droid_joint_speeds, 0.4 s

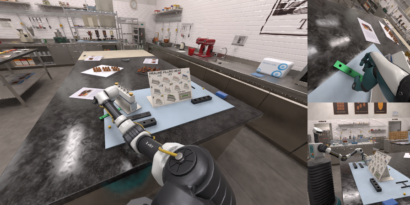R joints 50 19 64 11 -76 4, 653 -419 46, 0 0 -100, 97 -24 0, 22, tips 17 21 106, 17 73 108, 6 44 74, -10 40 66, -21 39 59. Torso joints 346. Base. Head -58 34. Camera 58 -80 563, 41 -70 -58, -85 -53 3

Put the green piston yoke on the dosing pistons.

[-0.08, 0.04, -0.08, 0.11, 0.17, -0.08, 0.77, 0.000, 0.000, 0.000, 0.000, 0.000, 0.000, 0.000, 0.000, 0.000, 0.000, 0.000, 0.000, 0.000, 0.000, 0.000, 0.000, 0.000, 0.000, 0.000, 0.00, 0.00]
